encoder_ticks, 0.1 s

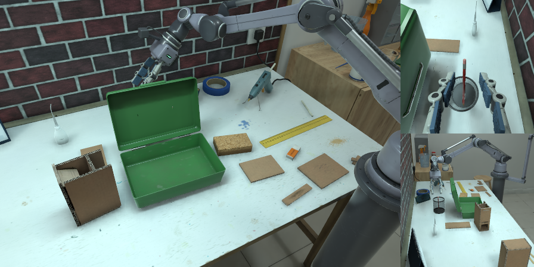R joints 24 61 111 42 77 -74, 696 -146 163, 47 50 -73, 71 -70 -3, 45. Camera 299 532 617, 22 -73 -65, -95 -31 3
2326,2746,3316,2525,2926,1208,45

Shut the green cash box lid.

2327,2732,3260,2480,2913,1302,63
